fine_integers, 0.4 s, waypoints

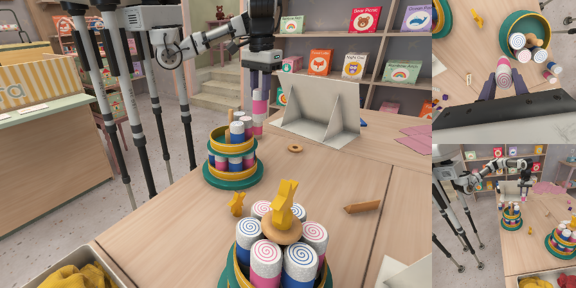R 706 -73 1073, 0 1 -100, -96 29 0, 33. Base. Camera 1027 -643 1274, -58 66 -49, 77 63 -6
70559,-7250,107269,-18683,25193,44,3305,0,0,0

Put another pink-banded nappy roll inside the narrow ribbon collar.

63065,-11945,108518,-16018,27037,0,3090,-10,-16,0
